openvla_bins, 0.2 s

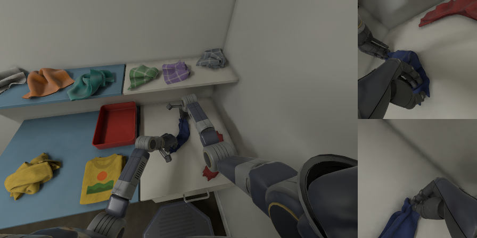R 26 -7 892, 3 74 68, -17 -66 73, 0, tips 15 47 123, 23 55 127, 2 48 126, -12 47 121, -27 49 109. L -43 169 773, 2 60 80, -69 58 -42, 17, tips 15 -31 124, 21 -63 125, 4 -62 125, -13 -61 122, -28 -64 110. Base. Head -10 52. Camera 1490, 0 -61 -79

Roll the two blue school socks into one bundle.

128 128 128 128 128 128 0 128 128 128 128 128 128 128 128 128 128 128 128 128 128 128 127 129 128 128 128 128 27 128 126 128 128 131 128 128 130 128 128 132 128 128 132 128 128 128 128 128 128
